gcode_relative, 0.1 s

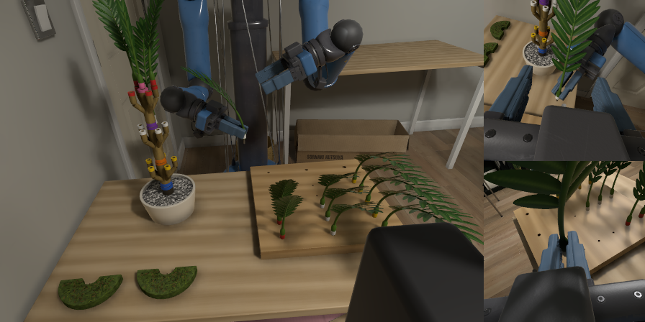R 538 -106 887, 44 83 -34, 88 -47 -1, 10. L 545 -42 1024, 2 -91 -41, -100 -2 0, 76. Base. Camera 1266 -165 1264, -84 6 -55, 11 99 -6

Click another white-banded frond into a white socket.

T1 G91 G1 X-4.0 Y-20.6 Z3.9 A1.4 B0.2 C-2.4 S0.5
T2 G91 G1 X6.6 Y4.6 Z-8.2 A0.5 B0.3 C3.4 S35.7
